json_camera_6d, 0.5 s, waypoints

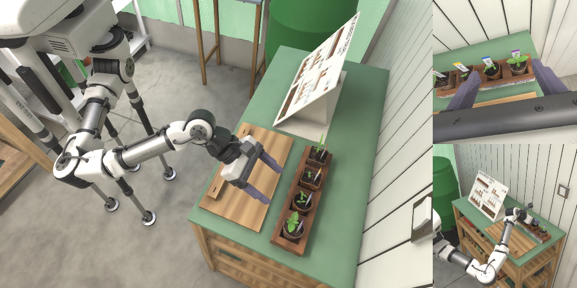R 133 97 646, 76 61 25, -45 75 -48, 80. Base. Camera 802, -5 -57 -82
{"arm": {"position": [0.133, 0.097, 0.646], "rotation": [0.476, -0.254, -0.842, -0.449, 0.753, -0.481], "gripper": 0.080}, "base": [0.000, 0.000, 0.000]}

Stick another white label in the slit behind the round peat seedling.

{"arm": {"position": [0.131, 0.095, 0.646], "rotation": [0.462, -0.265, -0.846, -0.444, 0.757, -0.480], "gripper": 0.080}, "base": [0.000, 0.000, 0.000]}
